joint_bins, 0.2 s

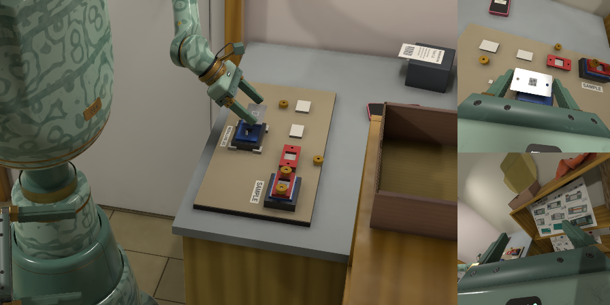R joints -24 48 40 106 -71 62 -61, 407 -446 384, 80 60 -10, 52 -76 -37, 110. L joints 6 68 -61 120 -3 -68 -60, 350 357 94, 73 16 -67, 21 -98 0, 80. Torso joints 453. Base. Camera 860 -967 1071, -31 72 -62, 92 40 1

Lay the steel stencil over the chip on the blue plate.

128 128 128 128 128 128 128 255 114 126 125 140 117 111 138 182 128 128 128 128
